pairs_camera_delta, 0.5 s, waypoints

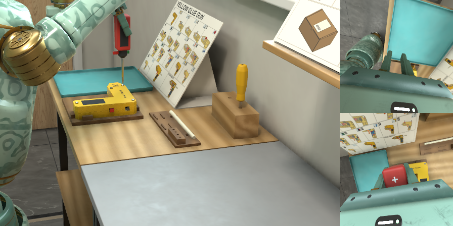R -137 -255 1707, 36 81 46, 34 35 -87, 42. L -344 -232 1836, -2 93 36, 96 -9 28, 25. Base. Camera 616, 2 -93 -36

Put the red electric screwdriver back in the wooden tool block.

R: position x=+53 y=-20 z=-37 rotation rx=+0.5 ry=+1.7 rz=-0.7 grip=-10 | L: position x=+0 y=+0 z=+0
